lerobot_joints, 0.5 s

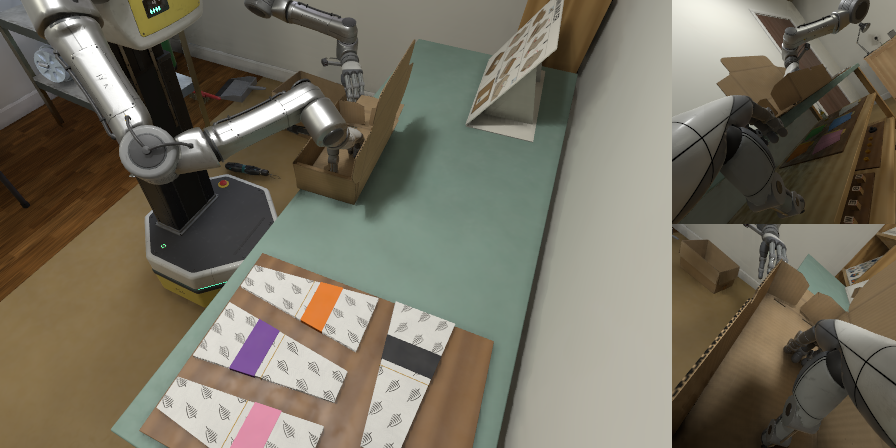R joints 43 29 -48 93 71 -67 -35, 609 -27 816, 2 1 -100, 4 100 1, 99, tips 9 -5 134, 25 114 134, 7 106 134, -11 109 131. L joints -9 42 0 93 124 -56 -91, 465 340 749, 37 -56 -74, -41 61 -68, 79, tips 11 -3 134, 25 -99 135, 7 -99 135, -11 -99 131. Torso joints 750. Base. Camera 947 -753 1525, -28 58 -76, 90 44 0
{"right_j1.pos": 43.1, "right_j2.pos": 28.6, "right_j3.pos": -47.5, "right_j4.pos": 93.3, "right_j5.pos": 71.0, "right_j6.pos": -67.0, "right_j7.pos": -34.7, "right_grip.pos": 96, "right_thumb_x.pos": 9.5, "right_thumb_y.pos": -5.4, "right_thumb_z.pos": 133.7, "right_index_x.pos": 24.9, "right_index_y.pos": 113.6, "right_index_z.pos": 133.9, "right_middle_x.pos": 6.8, "right_middle_y.pos": 106.2, "right_middle_z.pos": 133.7, "right_ring_x.pos": -11.3, "right_ring_y.pos": 109.2, "right_ring_z.pos": 131.4, "left_j1.pos": -9.5, "left_j2.pos": 41.9, "left_j3.pos": 0.0, "left_j4.pos": 93.2, "left_j5.pos": 123.6, "left_j6.pos": -56.4, "left_j7.pos": -90.9, "left_grip.pos": 76, "left_thumb_x.pos": 10.8, "left_thumb_y.pos": -3.2, "left_thumb_z.pos": 133.8, "left_index_x.pos": 24.5, "left_index_y.pos": -98.6, "left_index_z.pos": 135.3, "left_middle_x.pos": 6.6, "left_middle_y.pos": -98.7, "left_middle_z.pos": 135.4, "left_ring_x.pos": -11.1, "left_ring_y.pos": -98.9, "left_ring_z.pos": 131.1, "t1.pos": 749.7, "forward.pos": 0.0, "left.pos": 0.0, "turn_left.pos": 0.0}

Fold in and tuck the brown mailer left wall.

{"right_j1.pos": 42.7, "right_j2.pos": 28.1, "right_j3.pos": -48.1, "right_j4.pos": 91.8, "right_j5.pos": 70.8, "right_j6.pos": -66.7, "right_j7.pos": -35.1, "right_grip.pos": 80, "right_thumb_x.pos": 9.4, "right_thumb_y.pos": 2.5, "right_thumb_z.pos": 135.5, "right_index_x.pos": 25.0, "right_index_y.pos": 110.6, "right_index_z.pos": 134.8, "right_middle_x.pos": 6.0, "right_middle_y.pos": 106.4, "right_middle_z.pos": 135.4, "right_ring_x.pos": -11.2, "right_ring_y.pos": 109.6, "right_ring_z.pos": 131.3, "left_j1.pos": -5.5, "left_j2.pos": 41.1, "left_j3.pos": -2.9, "left_j4.pos": 90.4, "left_j5.pos": 122.2, "left_j6.pos": -55.0, "left_j7.pos": -90.6, "left_grip.pos": 76, "left_thumb_x.pos": 10.7, "left_thumb_y.pos": -3.3, "left_thumb_z.pos": 133.8, "left_index_x.pos": 24.3, "left_index_y.pos": -98.7, "left_index_z.pos": 135.2, "left_middle_x.pos": 6.7, "left_middle_y.pos": -98.8, "left_middle_z.pos": 135.6, "left_ring_x.pos": -11.0, "left_ring_y.pos": -98.8, "left_ring_z.pos": 131.9, "t1.pos": 750.1, "forward.pos": -0.1, "left.pos": 0.0, "turn_left.pos": 0.0}
